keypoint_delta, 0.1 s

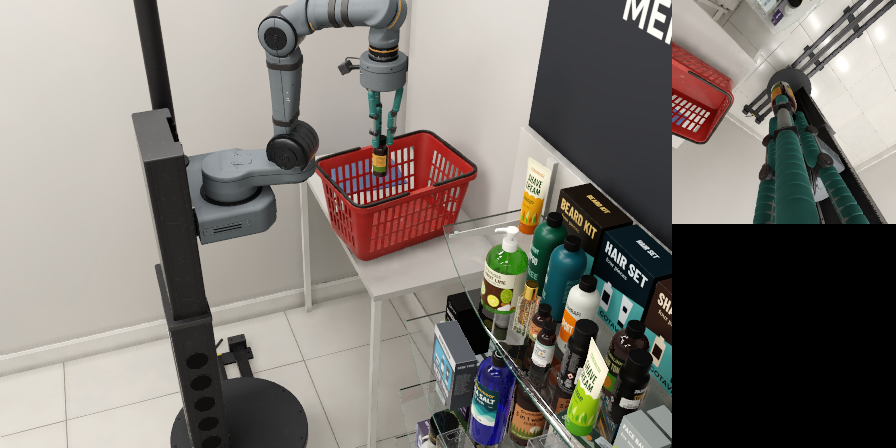R 96 830 1452, 0 100 -1, 32 -1 -95, 23. Base. Camera 1399, 0 59 80, 100 1 0

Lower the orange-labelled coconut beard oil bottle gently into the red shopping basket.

R500500499503499491497500509 B501543500
